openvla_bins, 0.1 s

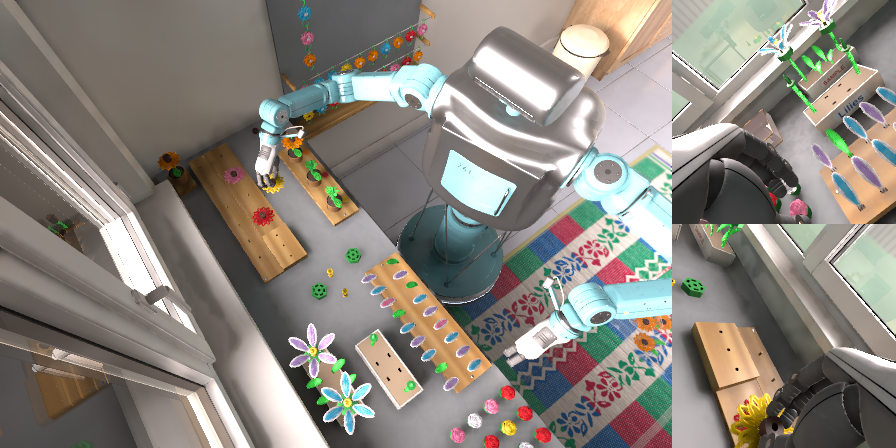R -203 -140 1324, 3 47 88, -45 80 -41, 15, tips 15 30 124, 24 60 125, 7 61 125. L 440 303 1006, 3 47 88, 79 -55 26, 28, tips 15 -25 124, 24 -68 126, 6 -68 125. Base. Camera 1248, -3 -47 -88

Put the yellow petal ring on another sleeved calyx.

135 128 124 128 123 121 1 128 128 128 128 128 128 128 128 128 128 128 128 128 128 128 73 128 128 128 128 128 128 128 128 128 128 128 128
